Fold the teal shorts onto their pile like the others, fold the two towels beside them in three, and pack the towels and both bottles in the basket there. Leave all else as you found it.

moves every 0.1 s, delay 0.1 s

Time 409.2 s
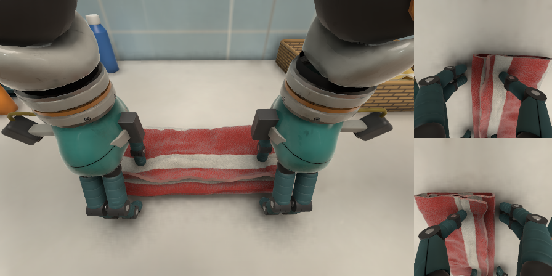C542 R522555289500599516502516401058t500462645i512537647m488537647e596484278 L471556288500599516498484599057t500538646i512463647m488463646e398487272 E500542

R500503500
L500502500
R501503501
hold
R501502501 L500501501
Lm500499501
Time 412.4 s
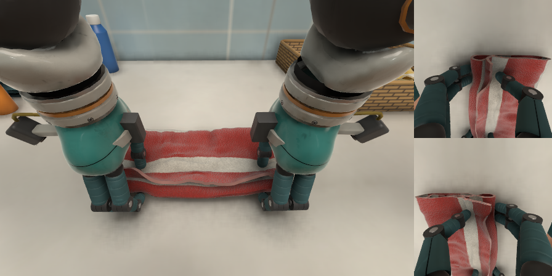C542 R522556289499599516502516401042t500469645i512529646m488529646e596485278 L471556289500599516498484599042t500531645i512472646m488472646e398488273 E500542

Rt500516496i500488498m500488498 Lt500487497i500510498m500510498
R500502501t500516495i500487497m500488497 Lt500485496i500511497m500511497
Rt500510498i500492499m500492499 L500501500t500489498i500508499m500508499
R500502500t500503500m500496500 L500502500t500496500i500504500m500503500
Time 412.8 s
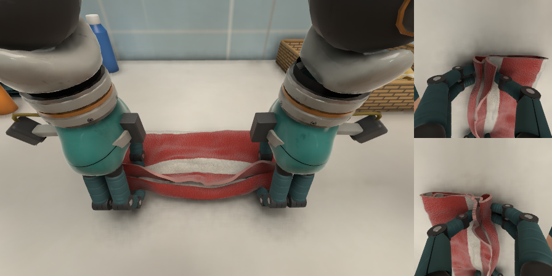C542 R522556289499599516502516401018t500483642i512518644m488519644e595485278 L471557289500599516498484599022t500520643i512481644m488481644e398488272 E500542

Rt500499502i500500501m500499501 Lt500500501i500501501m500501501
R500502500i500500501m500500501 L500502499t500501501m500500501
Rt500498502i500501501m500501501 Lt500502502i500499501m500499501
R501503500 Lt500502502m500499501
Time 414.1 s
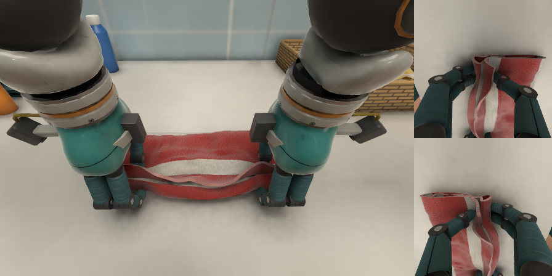C542 R522556289499599516502516401028t500477645i512522646m488522646e595485278 L471557289500599516498484599028t500523645i512477646m488478646e399488273 E500542

Rt500495501i500506501m500506501 L500502501t500505501i500497500m500495500
R501502500t500502500i500499500m500500501 Lt500499500i500501500m500501500
R501502501t500507498i500496499m500496499 Lt500492498i500506499m500507499
Rt500511497i500492498m500493498 Lt500485495i500512497m500512497
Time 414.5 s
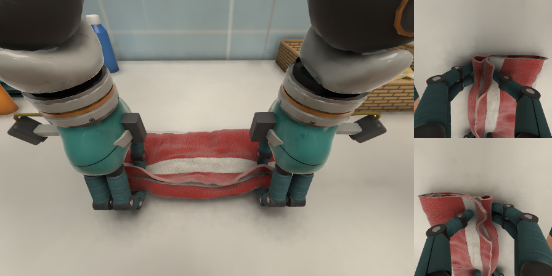C542 R522556289499599516502516401032t500474645i512523646m488523646e595485278 L471557289500599516498484599033t500526645i512476646m488476646e399488273 E500542

Rt500512497i500492498m500492498 Lt500481494i500514496m500514496
Rt500515495i500490497m500490497 L500502500t500481493i500514495m500514495
R500502500i500491498m500491498 Lt500488496i500510497m500510498
Rt500508498i500494499m500494499 L500502500t500493498i500507498m500506499
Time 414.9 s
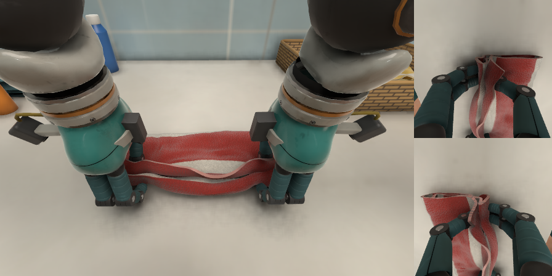C542 R522556290499599516502516401012t500485643i512514644m488514644e595485278 L471557290499599516498484599010t500513641i512486644m488487643e399488273 E500542

Rt500503500i500498500m500498500 Lt500497500i500504500m500503501
R501503500t500500501i500500501m500500501 Lt500499501i500502501m500501501
Rt500499501i500500501m500501501 L499503500t500501502i500501501m500500501
L499503501t500499501i500503500m500501500
Rt500499501 Li500502500
R500503502t500503500i500496499m500497500 L499502502t500496499i500506498m500505499
Rt500508497i500492497m500493498 Lt500492498i500508497m500508498
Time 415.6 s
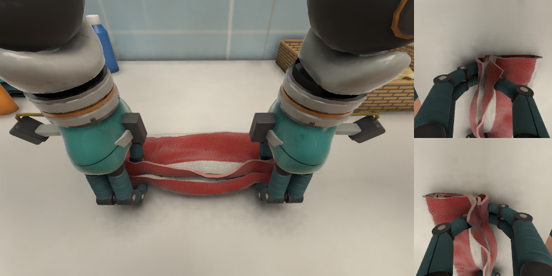C542 R522556290499599516502516401012t500486643i512515646m488514645e595485278 L471557290500599516498484599011t500514643i512485646m488486645e399488273 E500542

R501502503t500515494i500487495m500487496 L500503502t500486495i500513495m500512496
Rt500519491i500484493m500484493 Lt500482492i500516494m500515494
Rt500519491i500484494m500485494 L499502502t500480490i500518492m500517493
Rt500519491i500484494m500485494 L499502502t500480490i500519492m500518493
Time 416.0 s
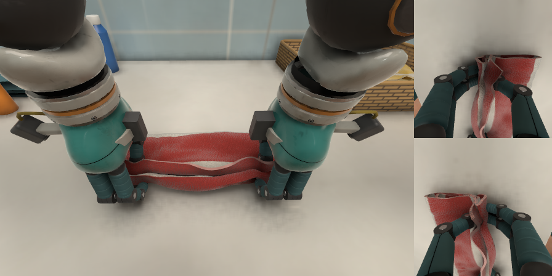C542 R522556290499599516502516401005t500489642i512511644m488511644e595485278 L471557290500599516498484599008t500512643i512486646m488487645e399488273 E500542

R501503502
Rt500519490 L500502502m500517492
R501502502i500484493m500484493 Lt500480489
L499502502m500517492
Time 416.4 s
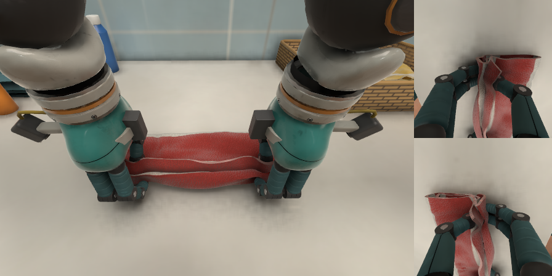C542 R522556291499599516502516401003t500490642i512510645m488510644e595484278 L471557290500599516498484599007t500512643i512487646m488488645e399488273 E500542

R501503502 L499502502
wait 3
R501497502 L499497503500499500500
R501490503 L499490503
R501483505 L499483505
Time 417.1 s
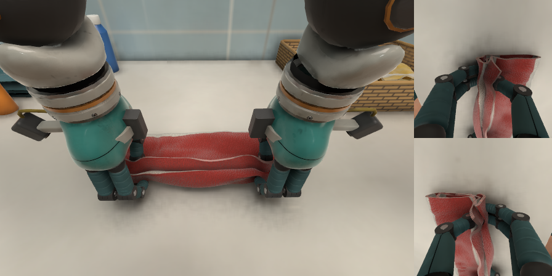C542 R522555291499599516502516401002t500490642i512510645m488510644e596483278 L471555291500599516498484599007t500512643i512488646m488488645e398486273 E500542

R500477506501500499500 L500478506501499500500
R500475508503500500500 L500476508503499500500
R500476510503500500500t500519490 L500476510503500500500
R500477512503500500500 L500477512503500500500
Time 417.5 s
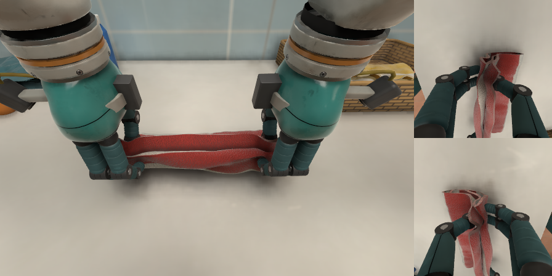C542 R522545294500598519502519402002t500490642i512510645m488509644e596477279 L471546294499598519497481598006t500512643i512488645m488489645e398481274 E500542

R500477513503500500500 L500478513503500500500
R500477513503500500500 L500478513504500500500
R500477513504500500500 L501477513504500500500
R500477512504500500500 L501477512504500500500
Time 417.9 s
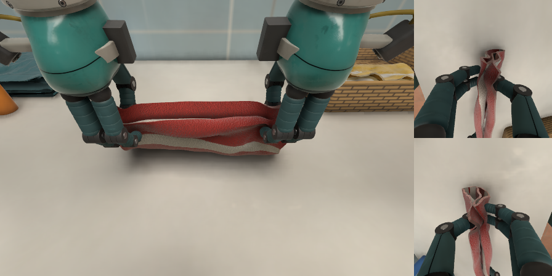C542 R522535300500597523503523403002t500490643i512510645m488509644e596471280 L471536300499597524497476597006t500512643i512489645m488489645e398475275 E500542

R501476512504500500500 L501477512504500500500
R502476513505500500500 L501477512505500500500
R501477513505500500500 L502477513505500500500e502484503
R501478513504500500500 L502477514505500500500
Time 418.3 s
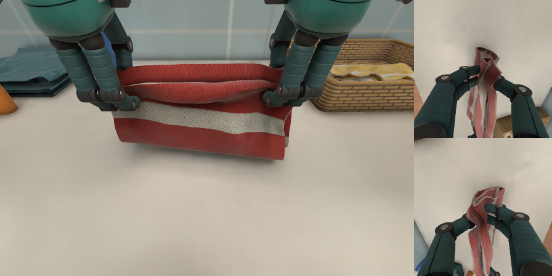C542 R522524305499595530503530405002t500490643i512510645m488509644e597464280 L471525305499595530497470595006t500512643i512489645m488489645e399469277 E500542

R502479514504500500500 L502478514505500500500
R503480516504501500500 L502481515504500500500t500479489
R502482517504500500500 L502483516503500500500
R502484518 L502484518502500500500
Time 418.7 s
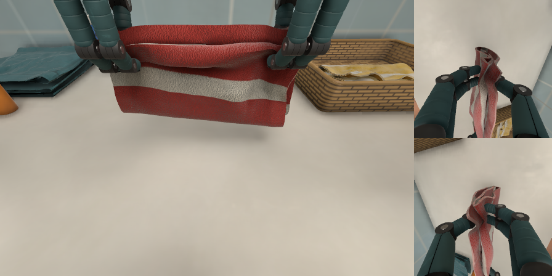C542 R523515312500593536502536407002t500490643i512509645m488509644e597460280 L472516312499593536497464593006t500512643i512489645m488489645e400464278 E500542

R502485519501500500500 L503485520
R503487521 L503486521
R503488523 L503488522
R503488524 L503488524
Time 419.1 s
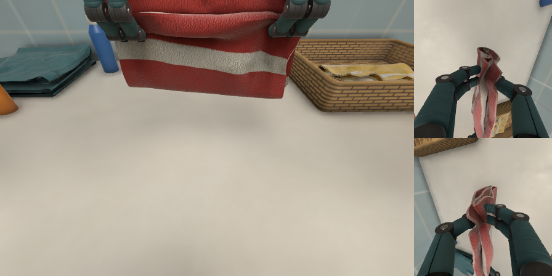C542 R524509321499593537502537407002t500490643i512509645m488509644e596457281 L473509321499593537497463593006t500512643i512489645m488489645e403461279 E500542

R503490524 L503490525
R503493520 L503492521
R502495515 L502495515
R501497508 L501497507
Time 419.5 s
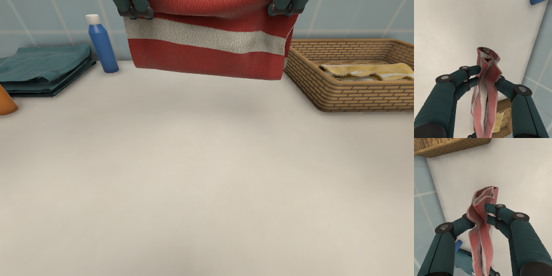C542 R525505330499593537502537407002t500490643i512509645m488509644e594455281 L474506330499593537497463593006t500512643i512489645m488489645e407459281 E500542

hold
L500500500
hold
hold
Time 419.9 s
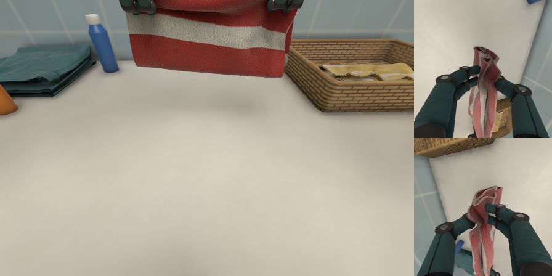C542 R525504332499593537502537407002t500490643i512509645m488509644e594455281 L474505331499593537497463593006t500512643i512489645m488489645e407459281 E500542

hold
hold
R501501500
hold
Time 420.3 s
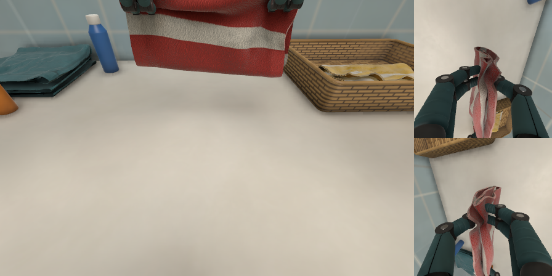C542 R525504332499593537502537407002t500490643i512509645m488509644e594455281 L474505332499593537497463593006t500512643i512489645m488489645e407459281 E500542

hold
hold
hold
hold
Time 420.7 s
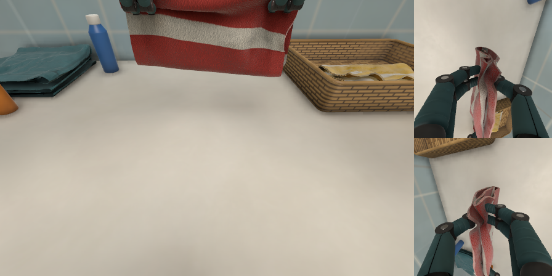C542 R525505332499593537502537407002t500490643i512509645m488509644e594456281 L474505331499593537497463593006t500512643i512489645m488489645e407459281 E500542

hold
hold
hold
hold
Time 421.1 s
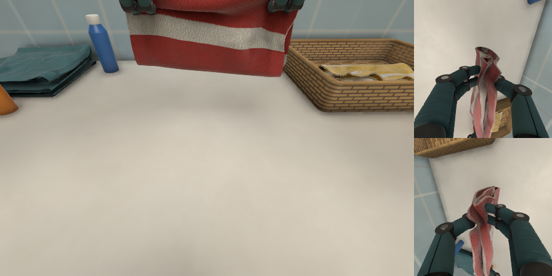C542 R526505332499593537502537407002t500490643i512509645m488509644e594456281 L474505331499593537497463593006t500512643i512489645m488489645e407459281 E500542

hold
hold
hold
B500498500
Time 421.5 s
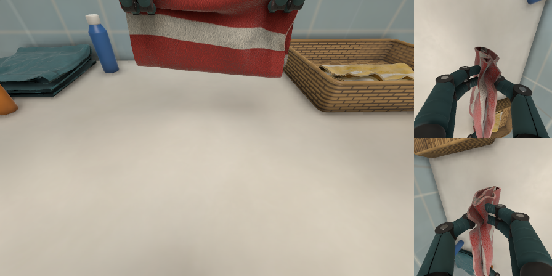C542 R526505332499593537502537407002t500490643i512509645m488509644e594456281 L474505331499593537497463593006t500512643i512489645m488489645e407459281 E500542

B501496500
B502493500
B502491500
B503488500
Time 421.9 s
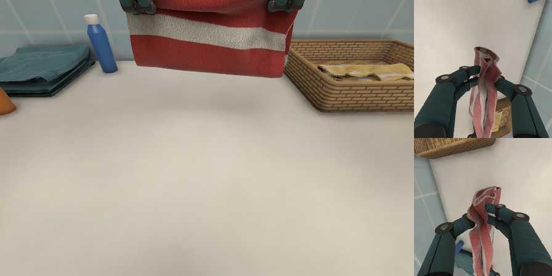C542 R526505332499593537502537407002t500490643i512509645m488509644e595456281 L474505331499593537497463593006t500512643i512489645m488489645e408459281 E500542

B504485500
R500500500 B504483500
B504481500
B505478500
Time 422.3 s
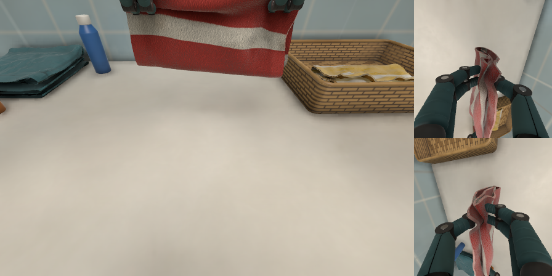C542 R525505332499593537502537407002t500490643i512509645m488509644e595456282 L474505331499593537497463593006t500512643i512489645m488489645e408459282 E500542

B506476500
B506474500
B506472500
B507470500
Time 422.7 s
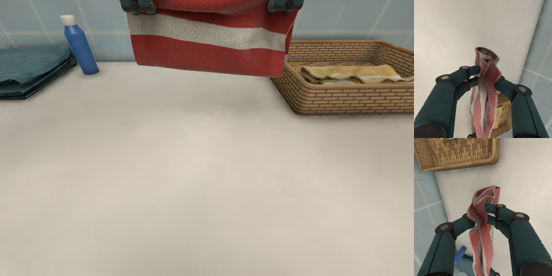C542 R525505332499593537502537407002t500490643i512509645m488509644e594456281 L474505331499593537497463593006t500512643i512489645m488489645e407459281 E500542

B508469500
B508467500
B508465500
B508464500
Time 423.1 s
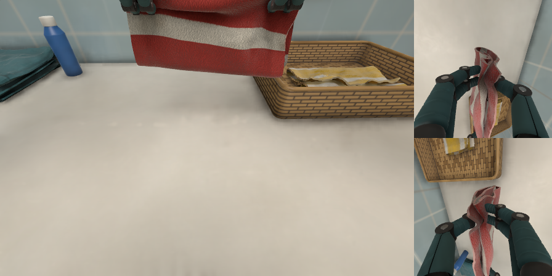C542 R525505332499593537502537407002t500490643i512509645m488509644e594456281 L474505331499593537497463593006t500512643i512489645m488489645e407459281 E500542

B509463500
B509463500
B509462500
B509461500
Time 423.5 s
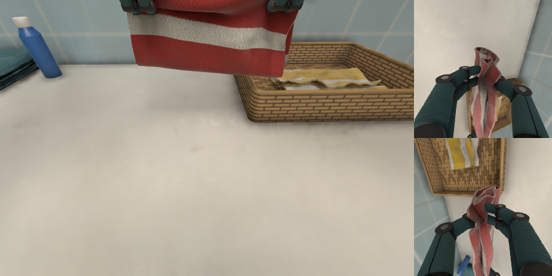C542 R525505332499593537502537407002t500490643i512509645m488509644e594456281 L474505331499593537497463593006t500512643i512489645m488489645e407459281 E500542

B509460500
B509460500
B510460500
B510460500
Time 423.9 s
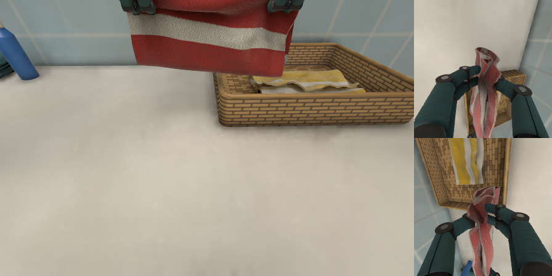C542 R525505332499593537502537407002t500490643i512509645m488509644e596456282 L474505331499593537497463593006t500512643i512489645m488489645e409459282 E500542

B509461500
B509462500
B509462500
B509463500
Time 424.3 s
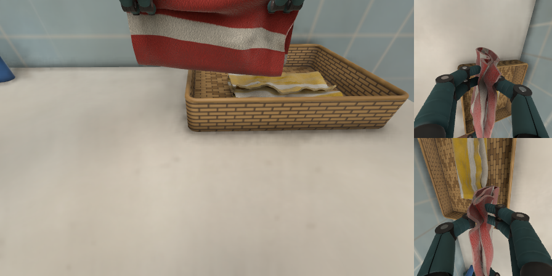C542 R525505332499593537502537407002t500490643i512509645m488509644e596456282 L474505331499593537497463593006t500512643i512489645m488489645e409459282 E500542

B508464500
B508465500
B508466500
B508468500
